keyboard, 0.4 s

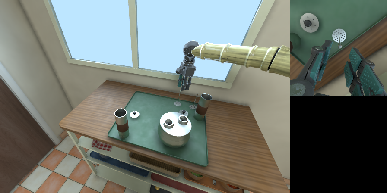R 247 445 675, 0 100 1, -28 -1 96, 36. Base. Camera 602, 0 62 78, 100 0 0

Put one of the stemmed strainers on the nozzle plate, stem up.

> f30 s1 x1
